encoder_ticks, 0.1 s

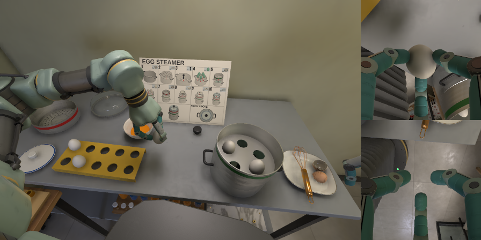R joints 128 71 -114 128 -111 113 -55, 349 -344 217, -1 0 -100, -31 -95 1, 30, tips 0 -23 146, 20 12 146, -20 12 146. L joints 86 52 -77 124 -119 103 37, 424 179 163, 8 -23 -97, 99 -5 9, 34, tips 0 25 146, 21 -12 146, -21 -12 146. Torso joints 381. Base. Head 14 44. Camera 105 19 570, 70 17 -70, 24 -97 0
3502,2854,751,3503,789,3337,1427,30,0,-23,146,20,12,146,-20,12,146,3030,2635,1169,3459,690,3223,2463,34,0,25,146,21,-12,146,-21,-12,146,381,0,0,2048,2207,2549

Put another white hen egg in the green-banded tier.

3502,2855,751,3503,789,3337,1427,30,0,-24,146,20,12,146,-20,12,147,3062,2509,1178,3426,681,3255,2545,18,0,18,144,11,-7,142,-12,-7,142,381,0,0,2048,2207,2549
